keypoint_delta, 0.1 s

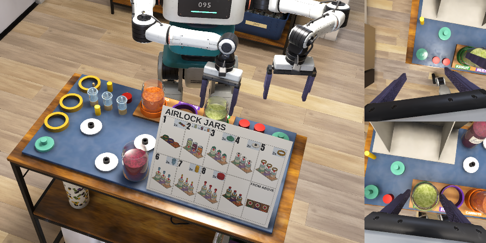R 172 1188 1192, -7 98 -20, -94 0 34, 100. L 410 1122 1194, 0 100 0, -100 0 3, 128. Base. Camera 1318, 3 73 68, 100 -4 0

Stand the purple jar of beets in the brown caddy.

R500466501499500500499500500 L500500500 B500500500
